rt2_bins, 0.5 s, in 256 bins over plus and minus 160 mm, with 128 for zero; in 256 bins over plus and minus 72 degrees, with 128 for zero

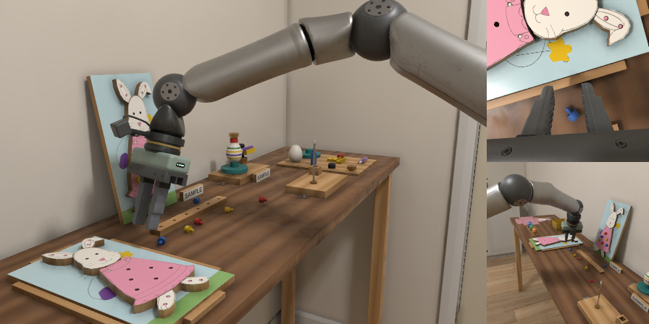R 675 100 857, 7 34 -94, 98 -21 0, 28. Camera 160 632 1129, 50 -84 -23, -86 -51 -1

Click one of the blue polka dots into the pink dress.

0 129 93 119 143 125 187 190
